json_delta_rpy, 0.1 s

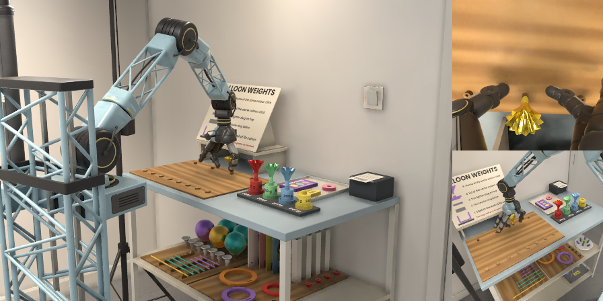R 807 43 49, 0 0 -100, 26 97 0, 63, tips 0 -44 169, 30 124 157, 0 42 171, -30 125 157. Camera -1037 -1296 584, 79 57 -20, 58 -81 -1

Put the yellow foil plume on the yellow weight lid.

{"arm": {"position": {"x": 0.1, "y": -0.2, "z": -1.1}, "grip": 0.40, "thumb": {"thumb_x": 0.0, "thumb_y": 2.3, "thumb_z": -3.0}, "middle": {"middle_x": 0.0, "middle_y": -1.9, "middle_z": -3.1}}}
